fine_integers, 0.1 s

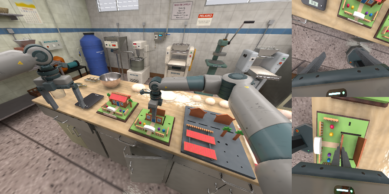R 621 -107 81, 0 0 -100, 89 -45 0, 6. L 575 366 252, 0 0 -100, 0 -100 0, 128. Base. Camera 144 -6 593, 81 -7 -58, -9 -100 0
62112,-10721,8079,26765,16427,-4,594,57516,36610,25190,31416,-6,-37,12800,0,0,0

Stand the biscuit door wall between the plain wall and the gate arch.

62113,-10817,7993,26761,16425,-12,1694,57519,36613,25185,31424,-5,-22,12800,-15,2,3
